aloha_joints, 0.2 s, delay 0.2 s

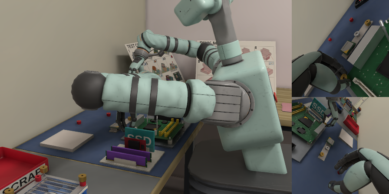R joints 66 90 -31 106 144 -85 -11, 508 -280 131, 0 0 -100, 34 94 0, 25, tips 12 20 104, 20 58 106, 5 58 106. L joints 108 47 -81 132 85 -99 126, 447 8 39, 0 0 -100, -95 30 0, 9, tips 16 -28 104, 19 -50 105, 6 -50 105. Torso joints 116. Base. Camera 82 979 449, 28 -92 -27, -96 -29 0
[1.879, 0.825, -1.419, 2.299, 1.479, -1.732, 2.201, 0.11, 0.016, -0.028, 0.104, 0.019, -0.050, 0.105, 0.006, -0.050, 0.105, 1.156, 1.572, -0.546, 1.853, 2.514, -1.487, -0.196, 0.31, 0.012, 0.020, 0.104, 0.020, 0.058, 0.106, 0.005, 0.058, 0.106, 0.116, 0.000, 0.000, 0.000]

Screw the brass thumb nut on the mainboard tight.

[1.782, 0.898, -1.342, 2.302, 1.395, -1.534, 1.808, 0.00, 0.014, -0.052, 0.094, 0.019, -0.040, 0.101, 0.005, -0.039, 0.099, 1.156, 1.570, -0.547, 1.850, 2.513, -1.488, -0.197, 0.32, 0.012, 0.020, 0.104, 0.020, 0.058, 0.106, 0.005, 0.057, 0.106, 0.116, 0.000, 0.000, 0.000]
